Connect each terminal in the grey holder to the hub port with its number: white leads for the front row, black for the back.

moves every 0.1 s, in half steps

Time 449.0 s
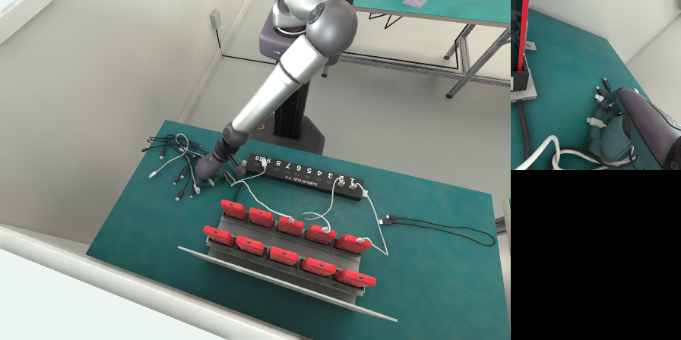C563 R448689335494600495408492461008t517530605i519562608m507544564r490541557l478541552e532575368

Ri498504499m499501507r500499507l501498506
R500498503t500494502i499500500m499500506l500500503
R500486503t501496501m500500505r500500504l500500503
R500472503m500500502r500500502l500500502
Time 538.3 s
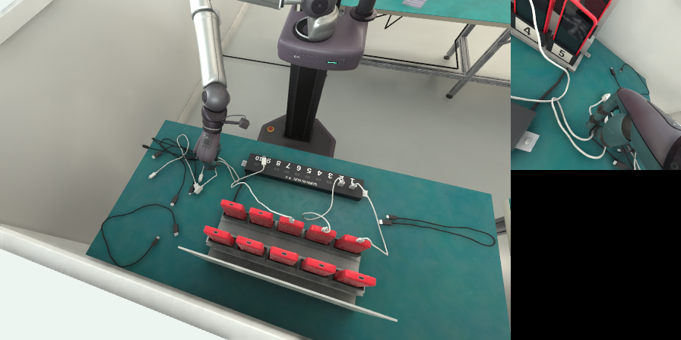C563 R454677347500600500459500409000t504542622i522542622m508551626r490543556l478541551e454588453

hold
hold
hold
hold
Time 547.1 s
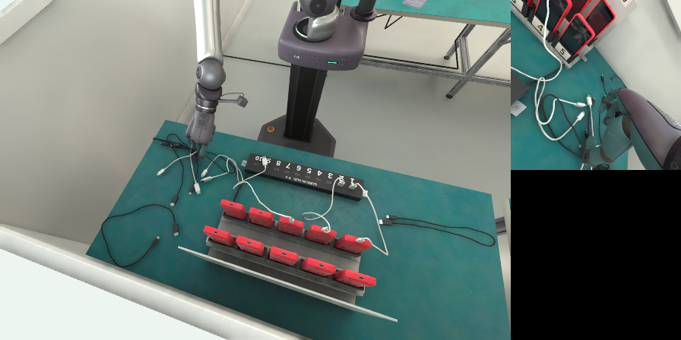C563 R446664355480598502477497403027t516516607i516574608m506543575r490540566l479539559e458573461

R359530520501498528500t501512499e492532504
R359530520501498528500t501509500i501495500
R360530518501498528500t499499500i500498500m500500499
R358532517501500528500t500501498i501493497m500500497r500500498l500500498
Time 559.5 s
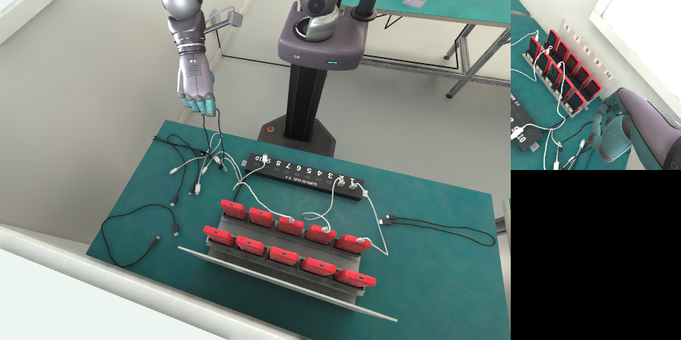C563 R465610347503600491508491401000t518538606i520548607m507545563r490543556l478542551e465559467

R489432502e506490499
R489432502e507488498
R489432502
R489432502
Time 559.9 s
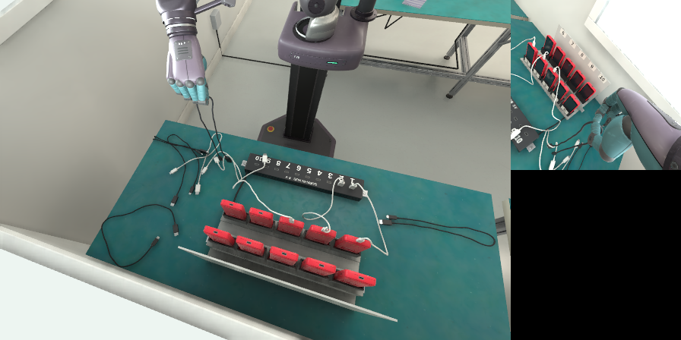C563 R463600348503600491508491401000t518538606i520548607m507545563r490543556l478542551e466558467

R489432502
R492434501
R494452501
hold
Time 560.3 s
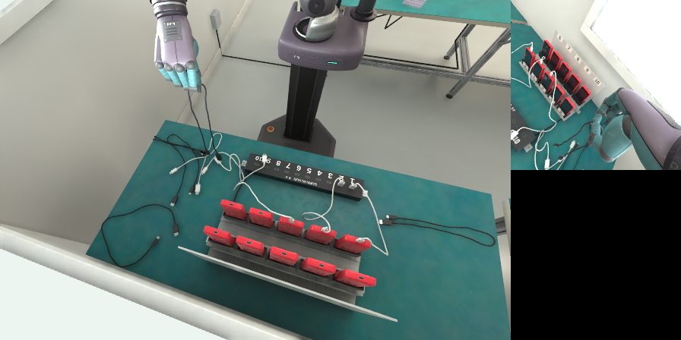C563 R462592348503600491508491401000t518538606i520548607m507545563r490543556l478542551e468555466

hold
R500494503
hold
hold
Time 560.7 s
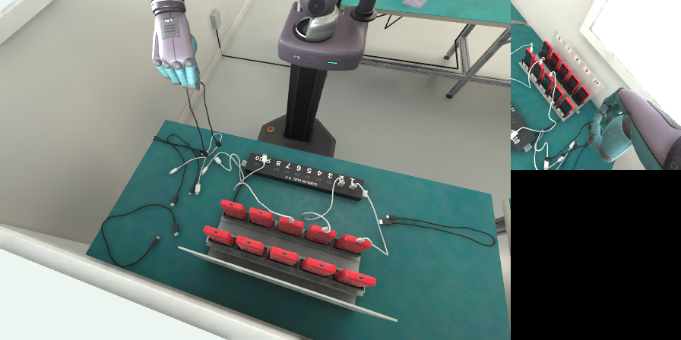C563 R461591348503600491508491401000t518538606i520548607m507545563r490543556l478542551e468554466

hold
hold
hold
hold
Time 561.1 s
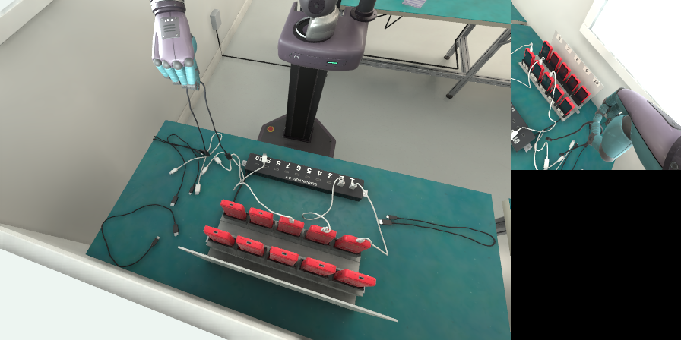C563 R461591348503600491508491401000t518538606i520548607m507545563r490543556l478542551e468554466

hold
hold
hold
hold
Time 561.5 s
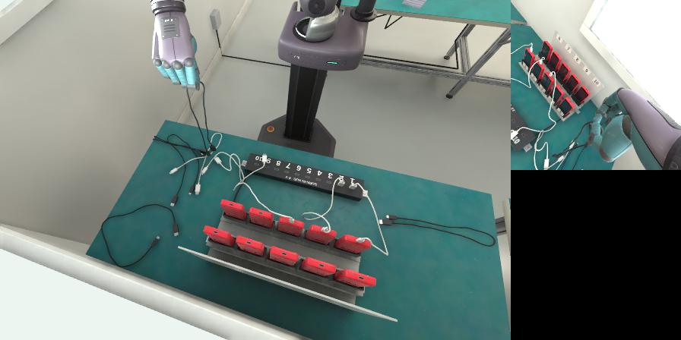C563 R461591348503600491508491401000t518538606i520548607m507545563r490543556l478542551e468554466

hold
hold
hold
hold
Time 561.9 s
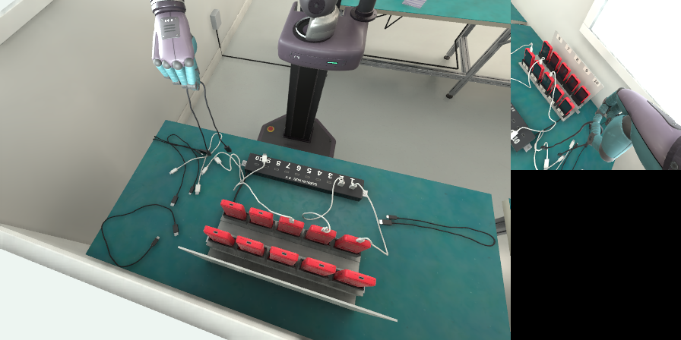C563 R461591348503600491508491401000t518538606i520548607m507545563r490543556l478542551e468554466

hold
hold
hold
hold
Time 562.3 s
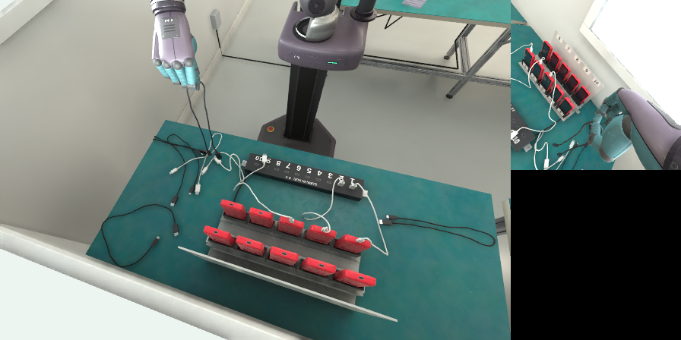C563 R461591348503600491508491401000t518538606i520548607m507545563r490543556l478542551e468554466

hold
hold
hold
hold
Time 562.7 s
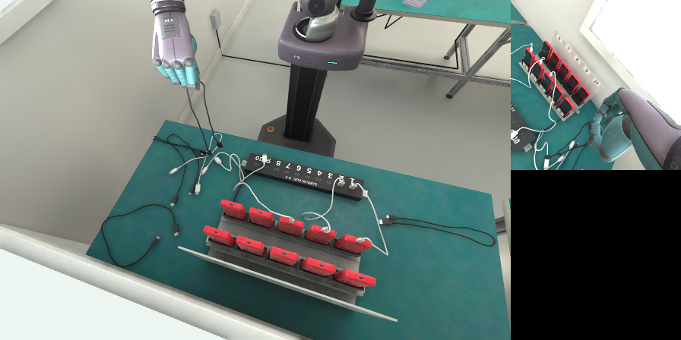C563 R461591348503600491508491401000t518538606i520548607m507545563r490543556l478542551e468554466

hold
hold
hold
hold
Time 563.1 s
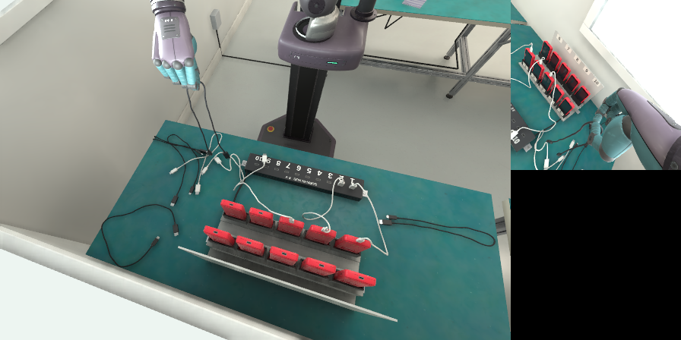C563 R461591348503600491508491401000t518538606i520548607m507545563r490543556l478542551e468554466

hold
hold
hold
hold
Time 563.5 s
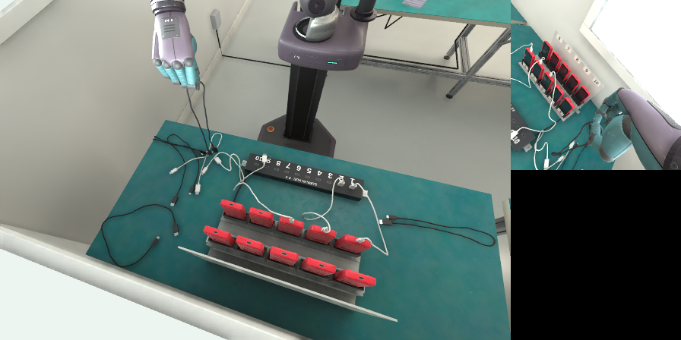C563 R461591348503600491508491401000t518538606i520548607m507545563r490543556l478542551e468554466

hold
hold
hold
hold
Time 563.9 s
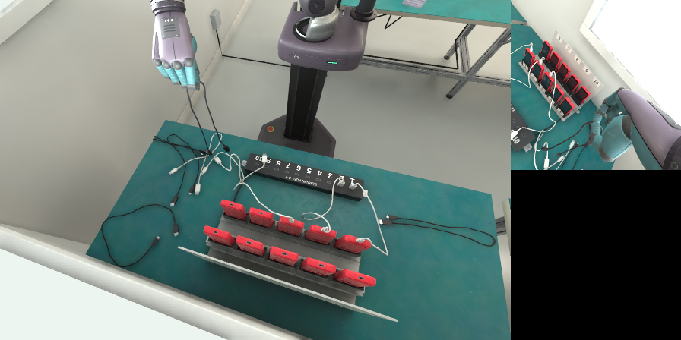C563 R461591348503600491508491401000t518538606i520548607m507545563r490543556l478542551e468554466

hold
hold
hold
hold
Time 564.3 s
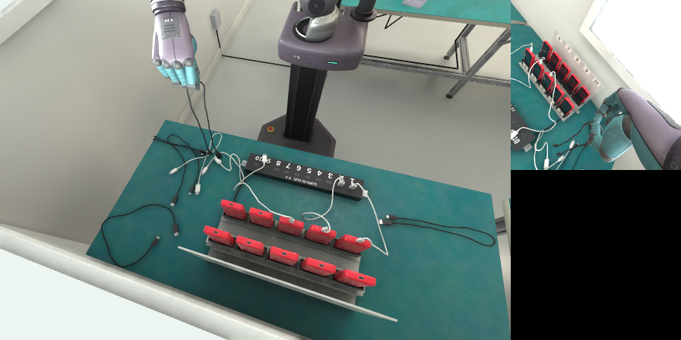C563 R461591348503600491508491401000t518538606i520548607m507545563r490543556l478542551e468554466

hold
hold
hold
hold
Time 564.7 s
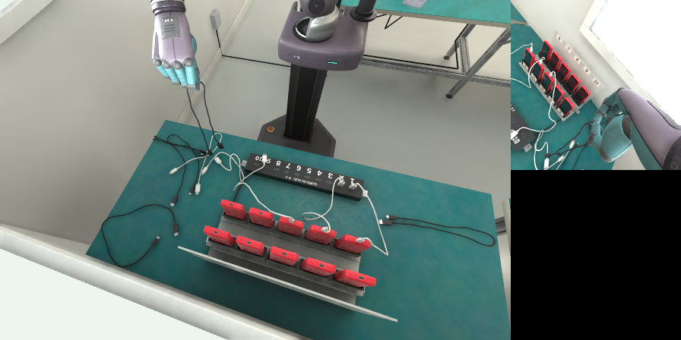C563 R461591348503600491508491401000t518538606i520548607m507545563r490543556l478542551e468554466

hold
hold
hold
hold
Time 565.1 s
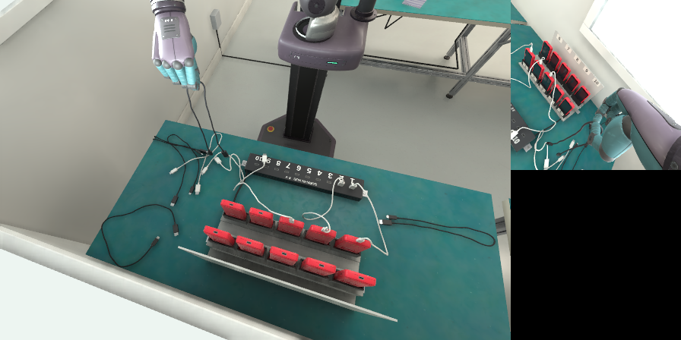C563 R461591348503600491508491401000t518538606i520548607m507545563r490543556l478542551e468554466

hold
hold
B501498500
B505490500
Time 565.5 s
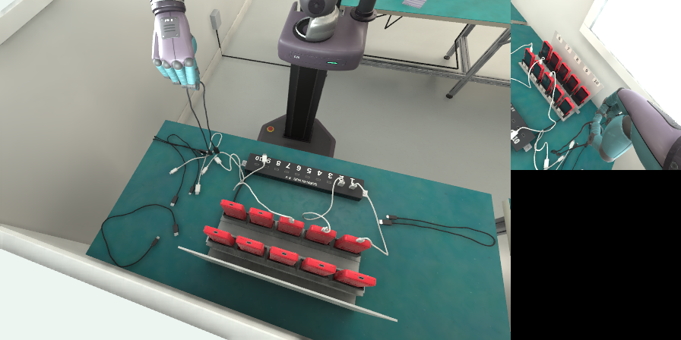C563 R461591348503600491508491401000t518538606i520548607m507545563r490543556l478542551e468554466

B510478500
B516465500
B521454500
B525446500
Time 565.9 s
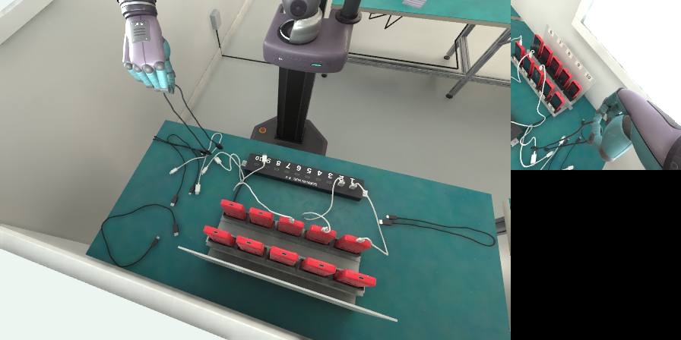C563 R445590345503600491508491401000t518538606i520548607m507545563r490543556l478542551e454554464

B526442500
B527441499
B526443499
B524448500
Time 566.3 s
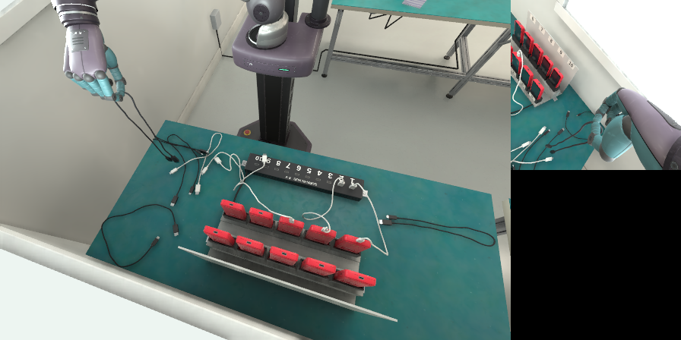C563 R418591342503600491508491401000t518538606i520548607m507545563r490543556l478542551e428554460

B520456500
B516466500
B510478500
hold
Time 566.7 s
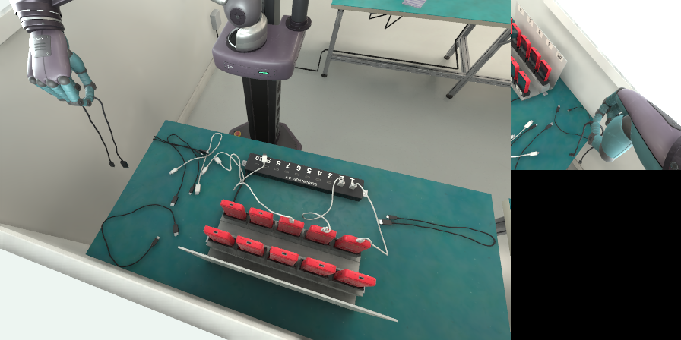C563 R404591340503600491508491401000t518538606i520548607m507545563r490543556l478542551e412554458

hold
hold
hold
hold
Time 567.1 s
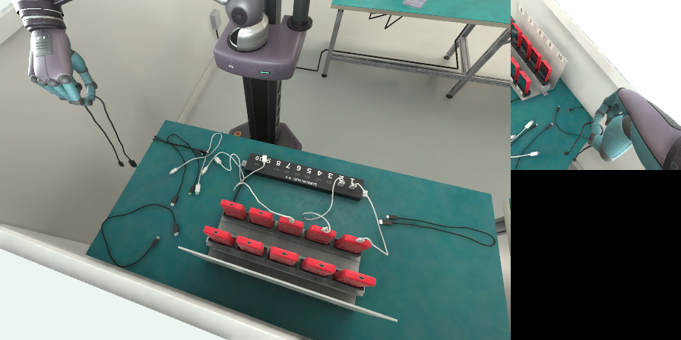C563 R405591340503600491508491401000t518538606i520548607m507545563r490543556l478542551e411554458

hold
hold
hold
hold
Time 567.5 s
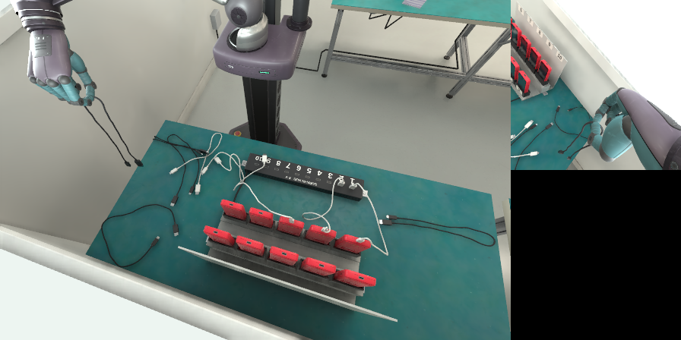C563 R405591340503600491508491401000t518538606i520548607m507545563r490543556l478542551e411554458

hold
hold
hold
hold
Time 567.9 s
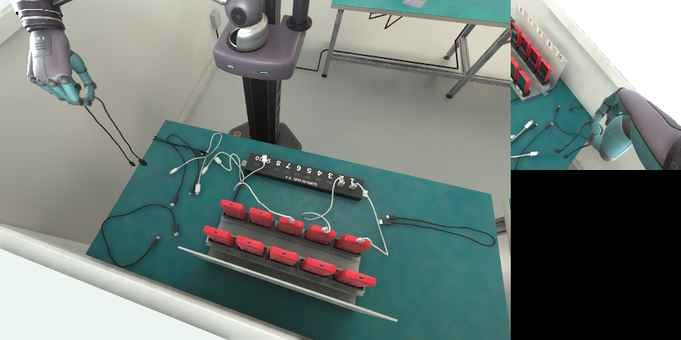C563 R405591340503600491508491401000t518538606i520548607m507545563r490543556l478542551e411554458

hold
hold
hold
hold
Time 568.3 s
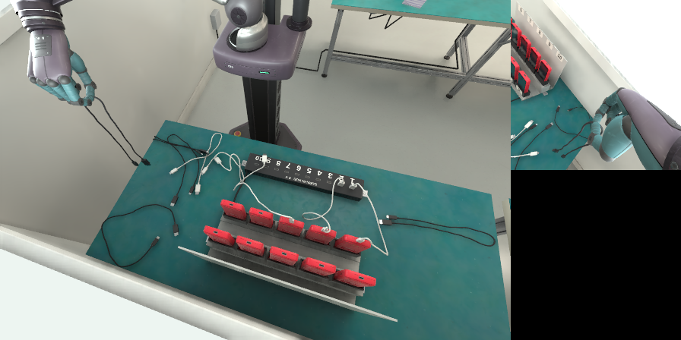C563 R405591340503600491508491401000t518538606i520548607m507545563r490543556l478542551e411554458

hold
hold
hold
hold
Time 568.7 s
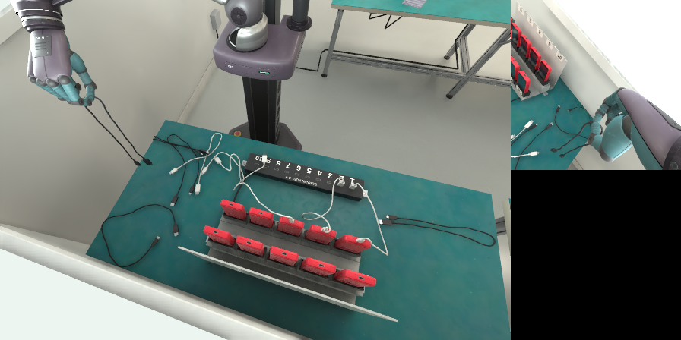C563 R405591340503600491508491401000t518538606i520548607m507545563r490543556l478542551e411554458

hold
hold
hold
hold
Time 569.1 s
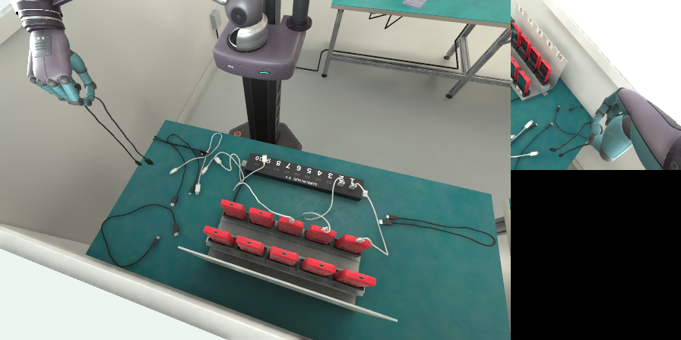C563 R405591340503600491508491401000t518538606i520548607m507545563r490543556l478542551e411554458

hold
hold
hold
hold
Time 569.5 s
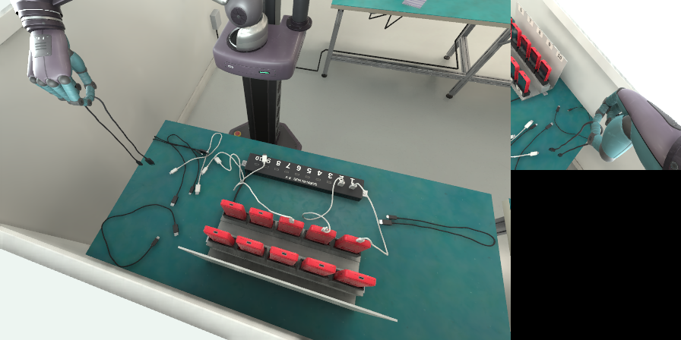C563 R405591340503600491508491401000t518538606i520548607m507545563r490543556l478542551e411554458

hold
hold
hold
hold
R501502506
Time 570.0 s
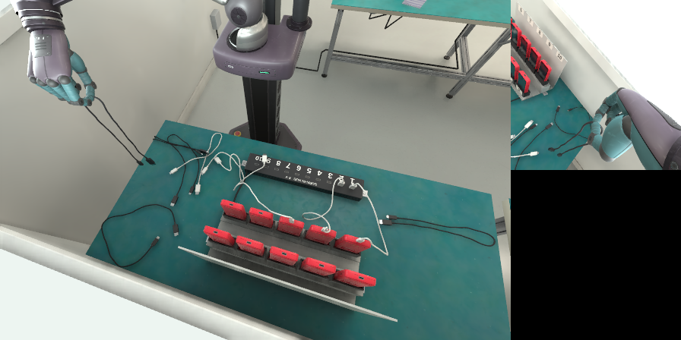C563 R405591340503600491508491401000t518538606i520548607m507545563r490543556l478542551e411554458

R492518521500504500500
R482536541500508500500
R472550559500512500500
R469558566502514501500
